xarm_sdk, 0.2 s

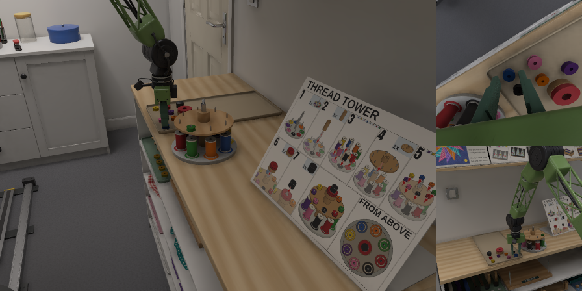R 802 102 842, 0 0 -100, 30 95 0, 36. Base. Camera 535 -995 1369, 34 81 -48, 92 -39 0
arm.set_servo_cartesian([802.4, 102.0, 842.2, -179.9, -0.1, 162.4])
arm.set_gripper_position(292)
base.move(0.0, 0.0, 0.0)

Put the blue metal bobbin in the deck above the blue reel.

arm.set_servo_cartesian([802.4, 101.8, 829.7, -180.0, 0.0, 162.4])
base.move(0.0, 0.1, 0.0)
